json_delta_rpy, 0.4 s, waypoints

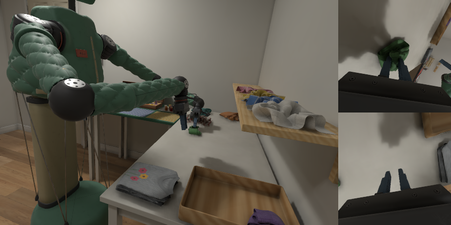R 754 -15 924, 24 -9 -97, -2 -100 9, 22. L 751 337 815, 7 -74 -67, 7 -67 74, 20. Base. Camera 931 -849 1213, -29 92 -25, 94 32 8

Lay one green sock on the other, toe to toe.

{"right": {"position": {"x": 0.1, "y": -0.1, "z": 0.0}}, "left": {"position": {"x": -1.3, "y": 14.3, "z": 4.7}, "rotation": {"roll": 1.1, "pitch": -0.1, "yaw": 0.0}}}
